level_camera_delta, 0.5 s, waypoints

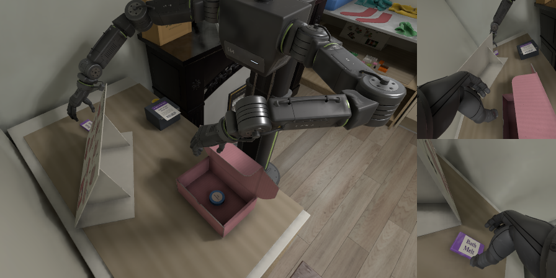R -524 735 818, 1 100 0, -71 1 -70, 65, tips 13 1 105, 18 78 106, 3 78 105, -11 79 102, -23 79 90. L 14 519 449, 3 99 13, 96 1 -29, 35, tips 12 -15 104, 17 -63 106, 3 -64 106, -11 -64 102, -23 -65 92. Base. Camera 824, 1 73 68, 100 -2 0

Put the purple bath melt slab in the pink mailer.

R503567498488497488499t500500500i500500500m500500500r500500500l500500500 L500500500500500500501t500500500m500500500r500500500l500500500 B500500500
